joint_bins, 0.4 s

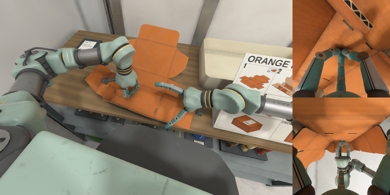R joints 76 40 -100 120 -112 25 110, 409 39 903, 8 84 -53, -84 34 42, 142, tips 0 -109 127, 94 55 129, -79 45 141. L joints 66 48 -72 119 -145 120 93, 420 222 857, 0 0 -100, 41 91 0, 6, tips 0 11 146, 10 -6 146, -9 -6 146. Torso joints 341. Base. Head 19 55. Camera 90 22 1364, 54 18 -82, 32 -95 0

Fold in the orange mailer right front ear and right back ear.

137 124 129 131 121 145 137 255 128 128 128 128 128 128 137 123 130 128 128 128 128 128 128 128 18 128 129 128 128 128 128 128 128 128 128 128 128 128 128 128
